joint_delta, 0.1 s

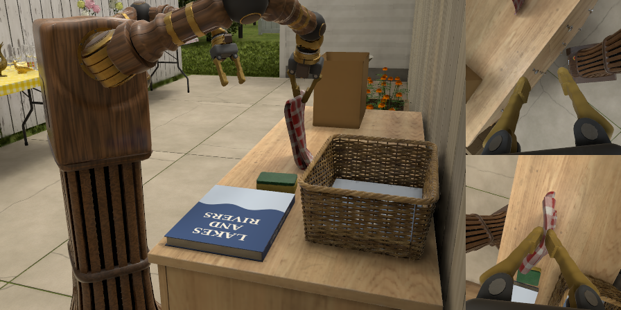R joints 123 41 50 88 130 57 -17, 550 -218 1012, 13 35 -93, 73 -67 -15, 3. L joints 109 43 73 100 119 57 -34, 494 111 1018, 6 -50 -87, -99 -12 0, 51. Torso joints 390. Camera -156 -1282 1279, 40 86 -32, 90 -43 -3

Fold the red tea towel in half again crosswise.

R478486525386529569428497 L500500500499500500500500
